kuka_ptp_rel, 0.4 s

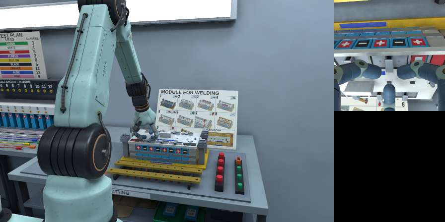R joints -3 18 117 -15 20 -40, 482 7 118, 29 -6 -95, 54 84 11, 25, tips 0 -21 132, 18 10 132, -18 10 132. Torso joints 272. Base. Camera -449 -319 526, 93 24 -28, 25 -97 -3

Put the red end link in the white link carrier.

PTP_REL {A1 -4.94, A2 -4.65, A3 3.27, A4 -0.43, A5 4.30, A6 32.85}
GRIP(27.5)
